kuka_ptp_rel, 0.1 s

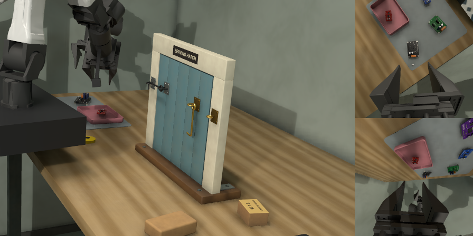R joints 26 8 137 -7 71 -20, 376 -99 123, 41 57 -71, -80 59 1, 44. L joints 7 58 60 76 69 57, 459 157 106, -26 -34 -90, -80 60 1, 70. Camera -350 -1433 483, 58 76 -29, 81 -58 9

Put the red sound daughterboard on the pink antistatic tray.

END
